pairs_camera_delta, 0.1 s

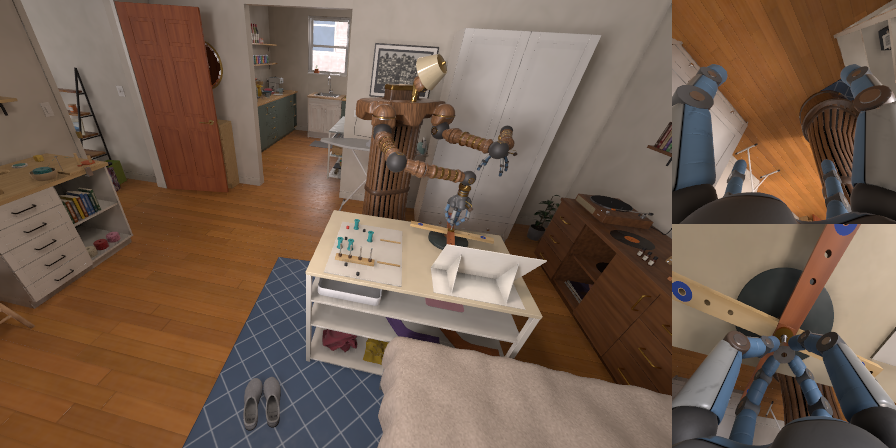R 715 -15 1698, -6 85 53, -79 -37 50, 25, tips 0 -22 179, 23 0 179, 0 23 179, -22 0 178. L 1204 -424 2155, -6 85 53, 6 53 -84, 195, tips 0 110 179, 110 0 179, 0 -110 179, -110 0 179. Base. Camera 1790, 6 -85 -53

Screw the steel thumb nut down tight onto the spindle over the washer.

R: position x=+0 y=+5 z=+3 grip=-15 thumb thumb_x=+0 thumb_y=+10 thumb_z=-5 index index_x=-15 index_y=+0 index_z=-8 middle middle_x=+1 middle_y=-15 middle_z=-8 ring ring_x=+13 ring_y=+0 ring_z=-7 | L: position x=+0 y=+0 z=+0 | base forward=+0 left=+0 turn_left=+0.0
